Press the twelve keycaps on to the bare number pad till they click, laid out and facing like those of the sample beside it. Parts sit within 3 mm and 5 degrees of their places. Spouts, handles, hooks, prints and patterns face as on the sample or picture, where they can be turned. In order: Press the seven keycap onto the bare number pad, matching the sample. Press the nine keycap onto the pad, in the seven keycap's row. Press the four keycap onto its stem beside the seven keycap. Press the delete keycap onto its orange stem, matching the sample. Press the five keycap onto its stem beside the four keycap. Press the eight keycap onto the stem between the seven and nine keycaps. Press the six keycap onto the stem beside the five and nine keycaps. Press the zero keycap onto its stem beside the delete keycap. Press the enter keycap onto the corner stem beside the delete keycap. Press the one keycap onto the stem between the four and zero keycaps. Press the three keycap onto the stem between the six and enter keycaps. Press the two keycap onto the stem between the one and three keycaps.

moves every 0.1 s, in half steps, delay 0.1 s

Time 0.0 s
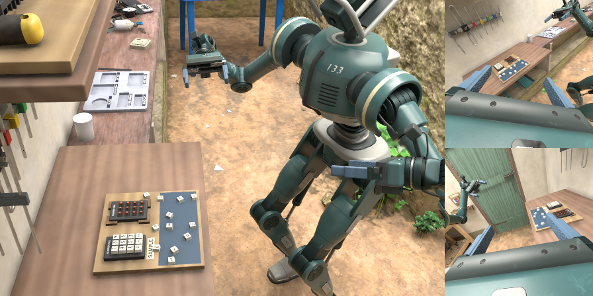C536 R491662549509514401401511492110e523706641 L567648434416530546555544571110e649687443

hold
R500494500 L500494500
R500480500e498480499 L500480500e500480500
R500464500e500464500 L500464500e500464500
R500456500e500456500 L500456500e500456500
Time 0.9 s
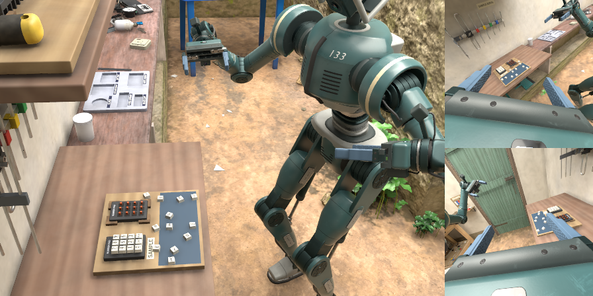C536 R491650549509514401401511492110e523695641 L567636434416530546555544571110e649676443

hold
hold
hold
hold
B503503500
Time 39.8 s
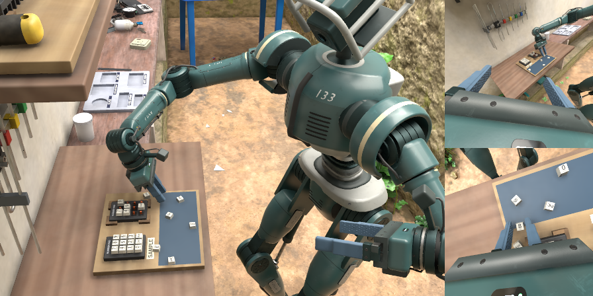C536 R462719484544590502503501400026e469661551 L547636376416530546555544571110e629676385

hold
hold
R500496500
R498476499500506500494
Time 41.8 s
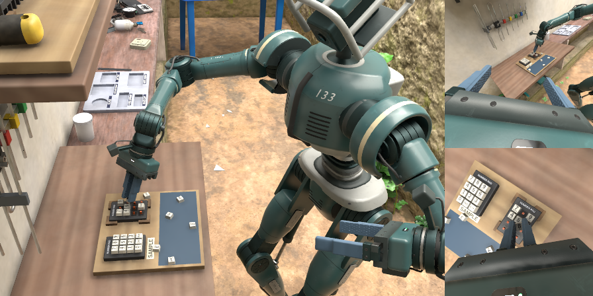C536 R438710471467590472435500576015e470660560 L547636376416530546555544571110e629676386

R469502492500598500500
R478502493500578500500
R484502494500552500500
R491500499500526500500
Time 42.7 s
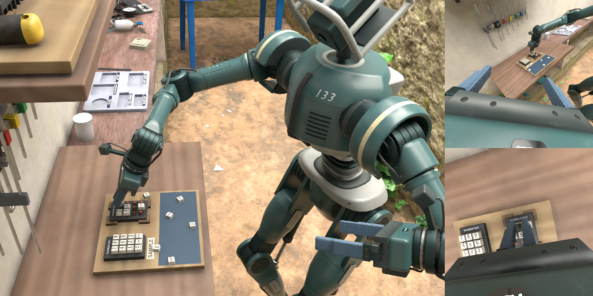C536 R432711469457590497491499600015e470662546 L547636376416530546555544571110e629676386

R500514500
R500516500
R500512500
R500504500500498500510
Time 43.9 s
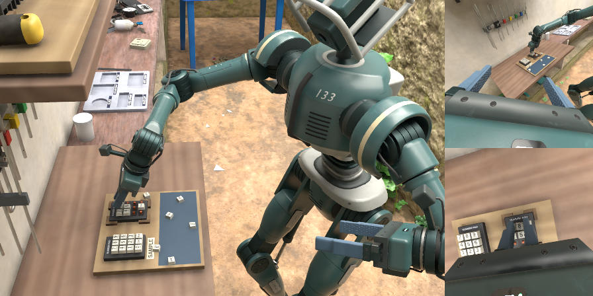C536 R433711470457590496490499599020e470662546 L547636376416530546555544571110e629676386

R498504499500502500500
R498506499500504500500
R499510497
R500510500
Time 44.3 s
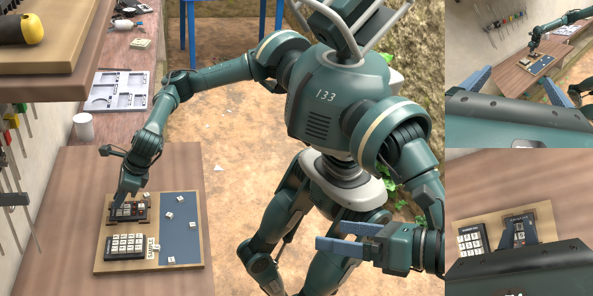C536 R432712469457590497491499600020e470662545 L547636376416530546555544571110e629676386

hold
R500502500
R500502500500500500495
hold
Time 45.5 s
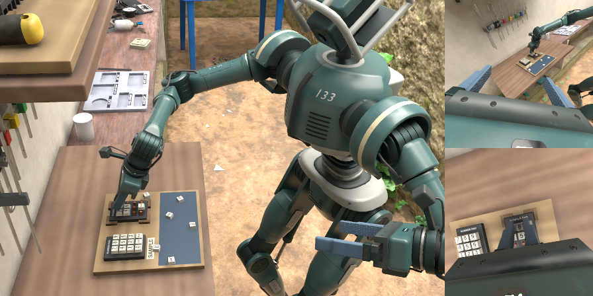C536 R432713469457590497492499600020e470663545 L547636376416530546555544571110e629676386

hold
hold
R500500500500500500481
hold
hold
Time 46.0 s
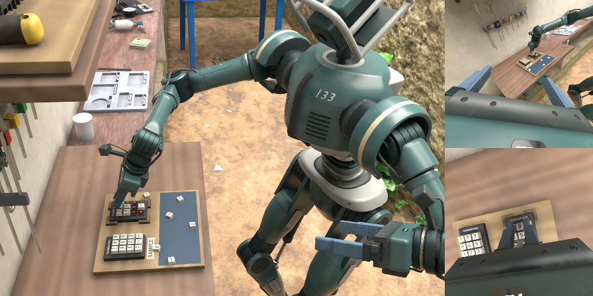C536 R432711469457590497492499600014e470662545 L547636376416530546555544571110e629676386

hold
hold
R498504499
R498512499
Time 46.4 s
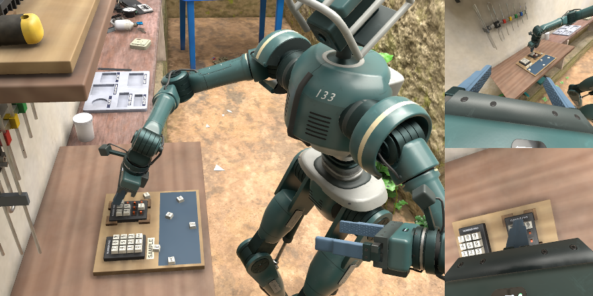C536 R432711469457590497492499600000e470662545 L547636376416530546555544571110e629676386

R500518500
R500520500
R500522500
R500526500
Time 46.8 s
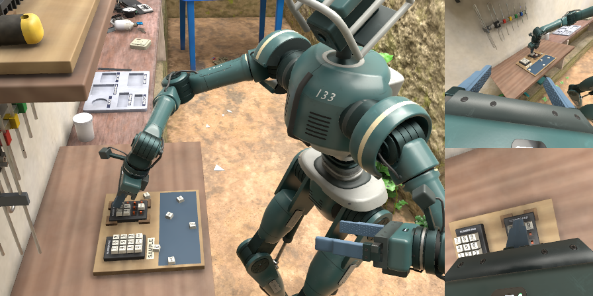C536 R432714469456590497492500600000e470663545 L547636376416530546555544571110e629676386

hold
R500526500
hold
hold
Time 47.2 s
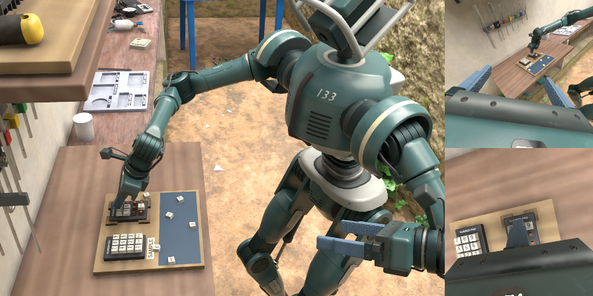C536 R432714469455589496492500600000e470664545 L547636377416530546555544571110e629676386

R500530500
R500534500
hold
hold
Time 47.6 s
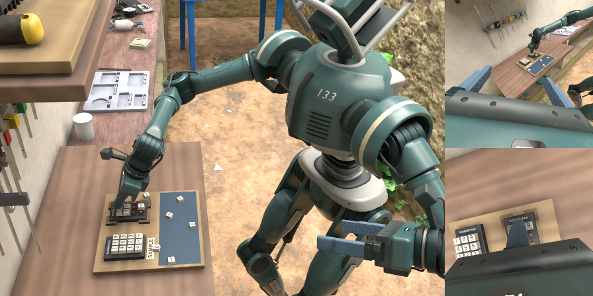C536 R432714469455589496492500600000e470664545 L547636377416530546555544571110e629676386

R500510500
R500490500
R500476500
R502468501500498500526
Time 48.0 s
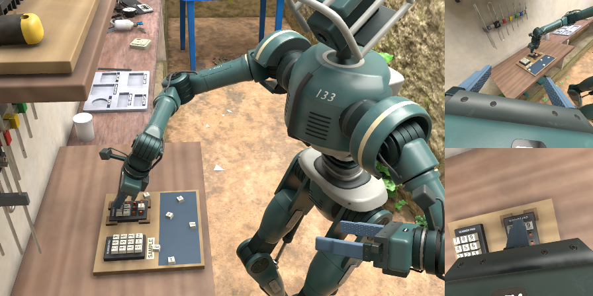C536 R432714469457590497491499600000e470663545 L547637376416530546555544571110e629676386

R516480506499494502500
R534496511498488506500e499496531
R563504520499480509500e501500549
R587500529497470512500
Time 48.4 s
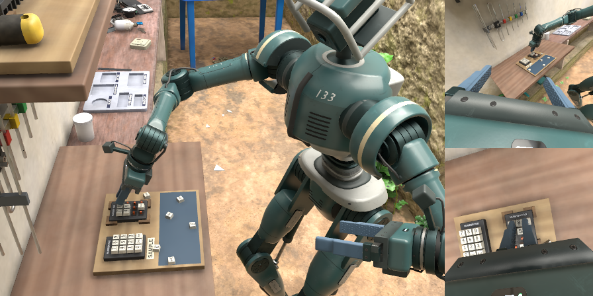C536 R437710471454589493485500599024e470662551 L547636376416530546555544571110e629676385

R599500532496466514500
R599502532496466514500
R599506532496466514500
R596510533495468511500
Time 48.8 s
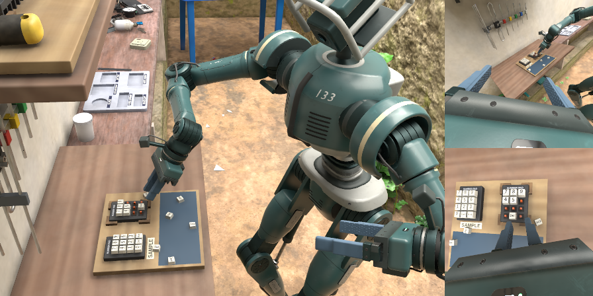C536 R455709477449584480464500593026e471663562 L547636376416530546555544571110e629676385

R575510524494474508500
R549510516497482505500
R524506507
R508502503500498500500
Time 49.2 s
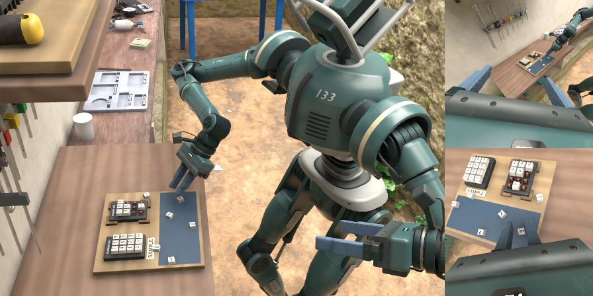C536 R472711482449579467446500584026e475666571 L547636376416530546555544571110e629676385

hold
R500502500
hold
hold
R498514499e498498499
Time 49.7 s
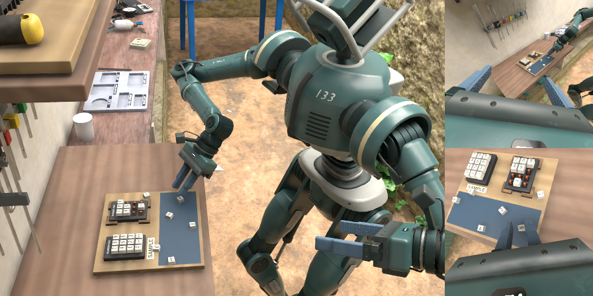C536 R473712482449579467446500584026e475666571 L547636376416530546555544571110e629676385

R498528499
R498530499
R500526500
R500514500
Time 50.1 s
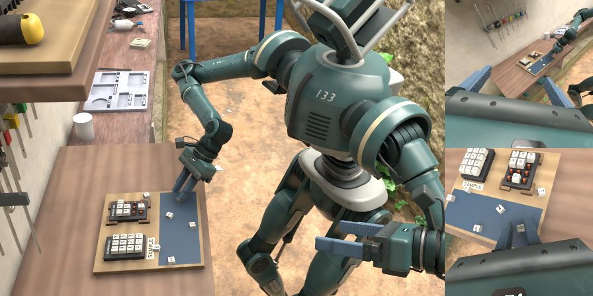C536 R472717482449579467446500584026e476667571 L547636376416530546555544571110e629676385

R500506500500500500483
R500502500
hold
hold
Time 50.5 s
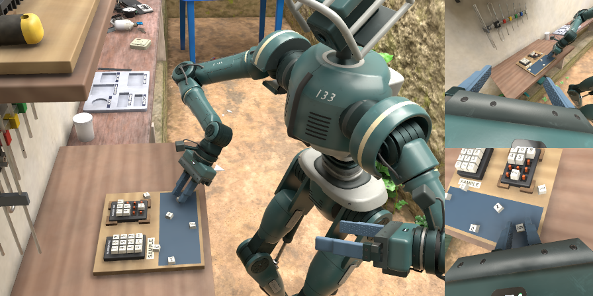C536 R472718482449579467446500584026e476668571 L547636376416530546555544571110e629676385

hold
hold
R500496500
R496476499500496500495
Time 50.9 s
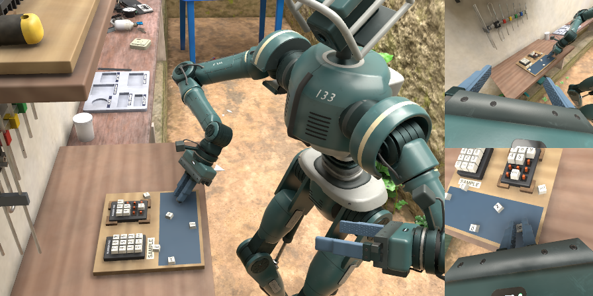C536 R473718482449579467446500584015e476668571 L547636376416530546555544571110e629676385

R489458498500490500500
R478460493500478500500
R466474489500468500500
R451486487500456500500
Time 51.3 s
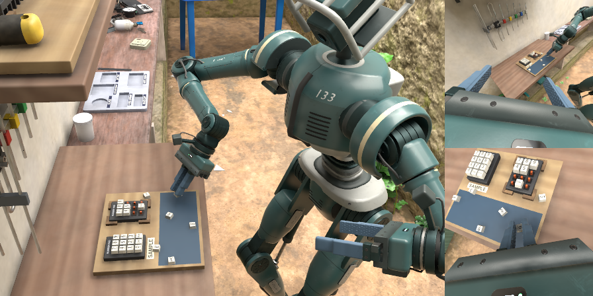C536 R470712481452579463439500579015e475663574 L547636376416530546555544571110e629676385

R443496484500448500500
R442500483500444500500e503462528
R442500483500444500500e497462512
R442498483497446501500e493466500
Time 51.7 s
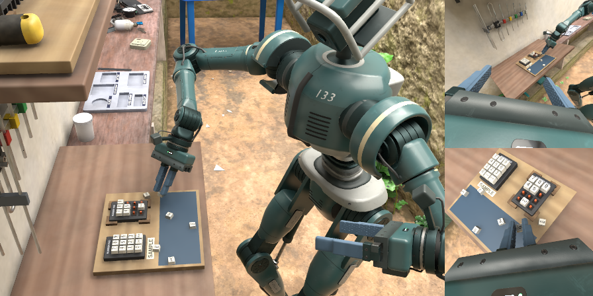C536 R457710478471580447412500548015e476653581 L547636376416530546555544571110e629676385

R442498486497446501500e490480486
R444498487500448500500
R445500485500448500500
R457500486499456502500
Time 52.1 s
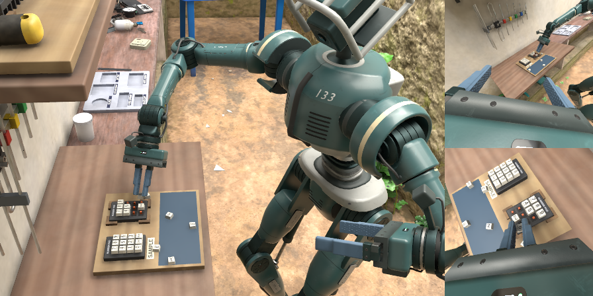C536 R445710475494579440401501512015e473651576 L547636376416530546555544571110e629676386

R471502490499466502500
R484502494499480502500
hold
hold
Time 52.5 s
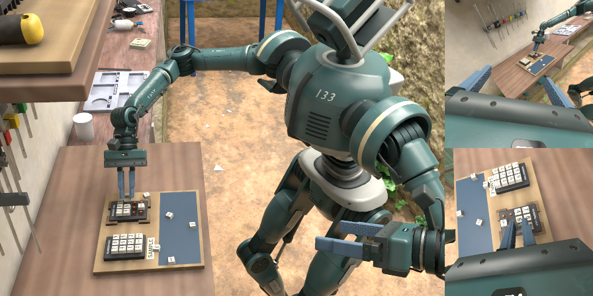C536 R439710473506579439400500491015e471653572 L547636376416530546555544571110e629676386

hold
hold
R500504500
R500508500
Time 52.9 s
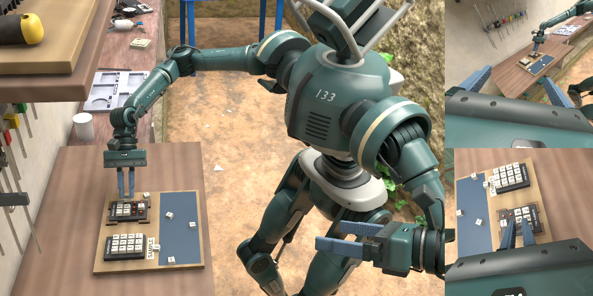C536 R439710473506579439400500491015e471653572 L547636376416530546555544571110e629676386

R500512500
R500514500503502499500
R500512500
R501506498500500500510
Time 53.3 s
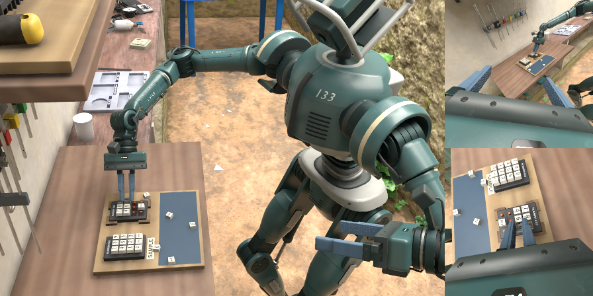C536 R439713473505579440400500492015e471654571 L547636376416530546555544571110e629676386

R500502500500500500505
R500500500500500500500
hold
R500498500
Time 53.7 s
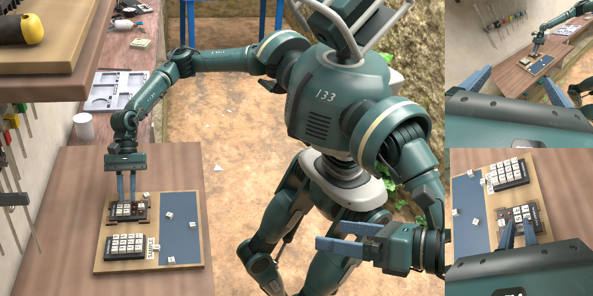C536 R439713473506579439400500491020e471654571 L547636376416530546555544571110e629676386

R500492500
R500484500
hold
R500496500
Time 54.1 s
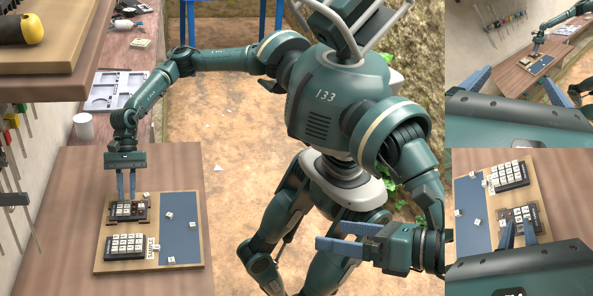C536 R439711473506579439400500491020e471654571 L547636376416530546555544571110e629676386

hold
hold
R500500500500500500481
hold
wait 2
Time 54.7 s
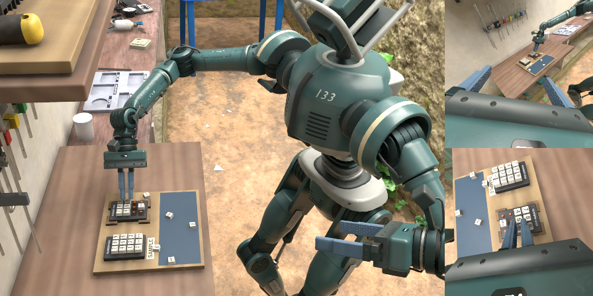C536 R439711473506579439400500491001e471653571 L547636376416530546555544571110e629676386

hold
hold
R500502500
R500508500
R500514500500498500500
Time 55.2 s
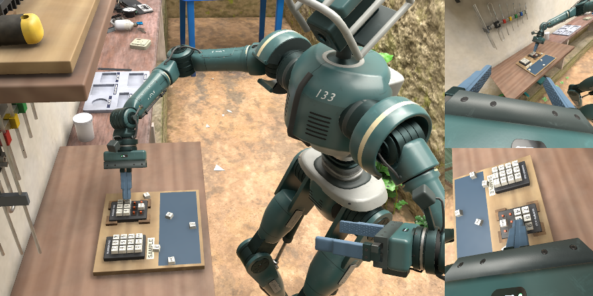C536 R439711473506579439400500491000e471654571 L547636376416530546555544571110e629676386

R500516500
R500516500
R500516500
R500524500
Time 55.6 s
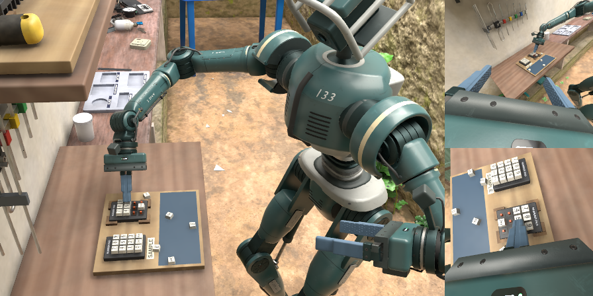C536 R439714473506579439400500491000e472655571 L547636376416530546555544571110e629676386

R500530500
R500534500
hold
hold
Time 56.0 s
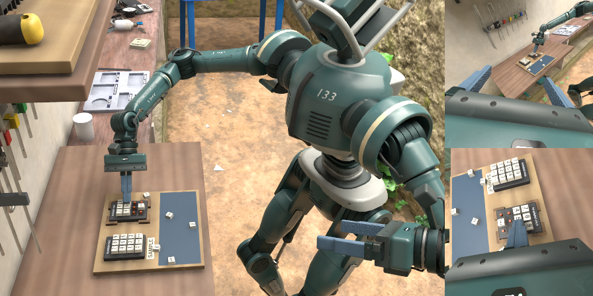C536 R439714473506578438400500490000e472656571 L547636377416530546555544571110e629676386

R502510501
R502492501
R500478500
R504468498502500501526
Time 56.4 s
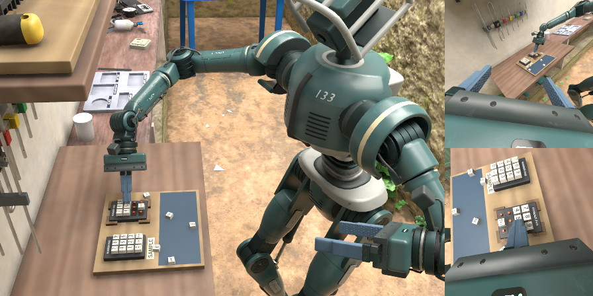C536 R439713473506579439400501490000e472655571 L547637376416530546555544571110e629676386

R519480493503500502500
R539496488507498500500
R570502474513496502500
R598502464518494502500e487474470
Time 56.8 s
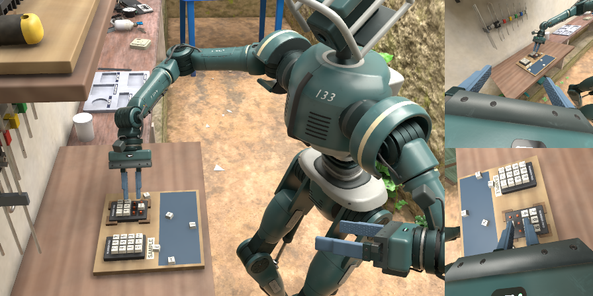C536 R445710471506582443401500490026e471652571 L547636376416530546555544571110e629676385

R612502462522492503500e484472456
R612502462522494503500
R610506460522494503500
R606510463521494502500
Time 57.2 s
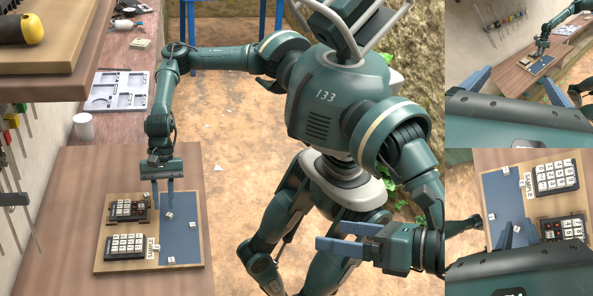C536 R468710462506590456401500485026e468648563 L547636376416530546555544571110e629676385

R584512472516494501500
R555512482511496502500
R527506492506498502500
R509502497
